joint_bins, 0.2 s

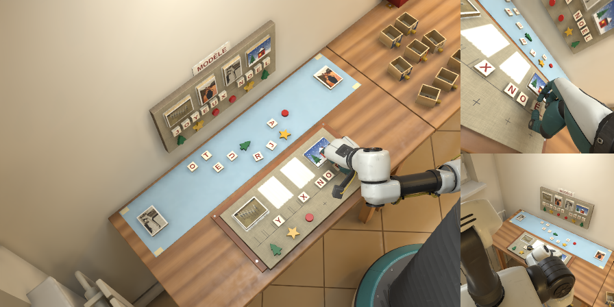R joints -8 8 116 -30 -96 52, 314 -368 31, -17 -11 -98, 51 -86 0, 10, tips 18 30 107, 18 64 108, 6 45 63, -10 43 56, -22 42 51. Torso joints 370. Base. Camera 623 213 1298, -2 -48 -88, -98 19 -8

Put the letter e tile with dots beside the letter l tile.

111 143 142 154 147 155 0 128 128 128 128 128 128 128 128 128 128 128 128 128 128 128 128 128 128 128
